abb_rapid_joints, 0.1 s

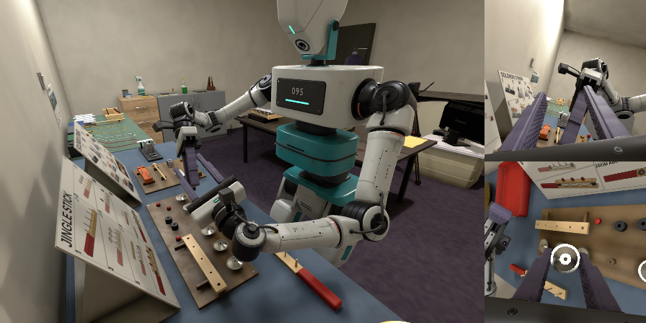R joints 48 40 -43 105 -98 72 53, 500 -62 937, 19 68 -71, -2 -72 -69, 42. L joints 30 15 -22 75 -50 68 -65, 522 -9 1025, 6 -95 30, -92 6 38, 58. Torso joints 347. Base. Camera 716 539 1283, -50 -76 -40, -83 56 -1
T_ROB_R: MoveAbsJ [48.1,39.8,-43.1,105.0,-97.8,72.0,52.8], vmax, fine, tool0;
T_ROB_R: g_MoveTo 42.1;
T_ROB_L: MoveAbsJ [30.4,15.3,-22.5,74.7,-50.2,68.1,-64.6], vmax, fine, tool0;
T_ROB_L: g_MoveTo 57.6;
Set_torso [346.5];
Set_base [0.0,0.0,0.0];

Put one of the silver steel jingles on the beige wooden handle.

T_ROB_R: MoveAbsJ [44.5,40.6,-39.1,104.5,-92.8,67.9,53.5], vmax, fine, tool0;
T_ROB_R: g_MoveTo 33.9;
T_ROB_L: MoveAbsJ [30.4,15.3,-22.5,74.8,-50.2,68.1,-64.5], vmax, fine, tool0;
